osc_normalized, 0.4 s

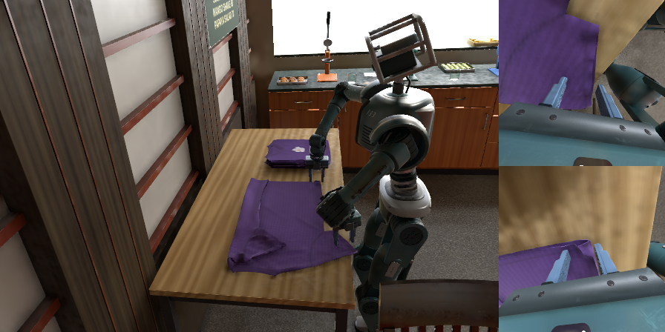R 314 -303 829, 0 -1 -100, -100 -1 0, 47. L 201 164 823, 0 1 -100, -93 -36 0, 55. Base. Camera 296 1410 1811, 18 -87 -46, -98 -16 -7

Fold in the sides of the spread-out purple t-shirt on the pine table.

[0.002, -0.001, -0.061, 0.000, 0.019, 0.000, 0.15, 0.036, -0.077, -0.041, 0.003, 0.000, 0.195, 0.00, 0.000, 0.000, 0.000]
